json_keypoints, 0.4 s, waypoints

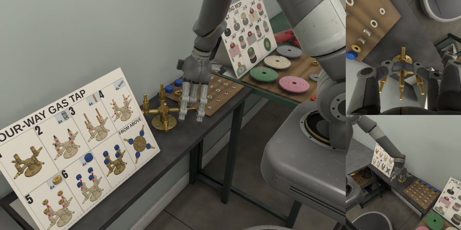R 531 -73 94, 17 17 -97, -70 71 0, 0, tips 0 -12 157, 30 100 174, 0 7 160, -30 101 174. Base. Camera 8 666 727, 49 -62 -61, -79 -62 0
{"arm": {"points": [510.7, -93.2, 210.6, 537.8, -80.2, 94.0, 523.7, -66.0, 94.0], "thumb": [0.0, -12.0, 157.3], "index": [30.3, 99.9, 173.9], "middle": [0.0, 7.3, 159.5], "ring": [-30.3, 100.8, 173.7]}, "base": [0.0, 0.0, 0.000]}

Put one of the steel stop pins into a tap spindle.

{"arm": {"points": [516.1, -88.1, 215.2, 538.9, -80.2, 97.2, 524.8, -66.0, 97.1], "thumb": [0.0, -9.6, 155.9], "index": [30.3, 100.3, 173.3], "middle": [0.0, 2.7, 157.1], "ring": [-30.3, 101.1, 173.6]}, "base": [-0.1, 0.0, 0.000]}
